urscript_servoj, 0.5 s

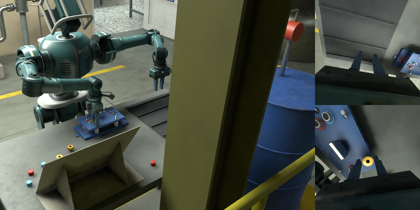R joints 97 19 -105 114 -90 76 -163, 348 -19 88, 1 0 -100, 98 -22 1, 38. L joints 127 83 -121 118 -83 93 34, 358 382 168, -1 0 -100, -1 -100 0, 30. Torso joints 414. Base. Camera 1640 -743 1041, -65 57 -50, 63 77 6
servoj([1.6950, 0.3291, -1.8243, 1.9956, -1.5630, 1.3321, -2.8398]) # right
rq_move(167) # right
servoj([2.2109, 1.4458, -2.1143, 2.0623, -1.4560, 1.6222, 0.5879]) # left
rq_move(185) # left
set_torso([0.414])
set_base([0.000, 0.000, 0.0000])

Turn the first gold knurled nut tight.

servoj([1.7094, 0.3220, -1.8305, 1.9913, -1.5471, 1.3323, -2.1918]) # right
rq_move(195) # right
servoj([2.2152, 1.4458, -2.1107, 2.0618, -1.4521, 1.6284, 0.5880]) # left
set_torso([0.412])
set_base([0.000, 0.000, -0.0001])
